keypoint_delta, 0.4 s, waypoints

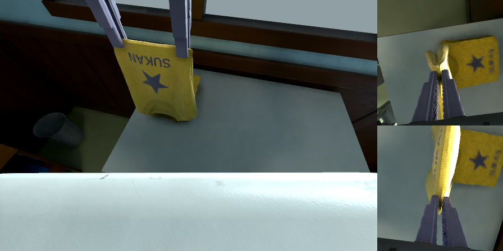R -11 172 284, 1 100 5, 24 -5 97, 8. L -155 172 321, 1 100 5, 25 -6 97, 8. Base. Head 0 60. Camera 1255, 0 87 50, 100 0 0

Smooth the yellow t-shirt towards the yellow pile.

R494512488499500502497501493 L493512489501500500499500491 B500500500
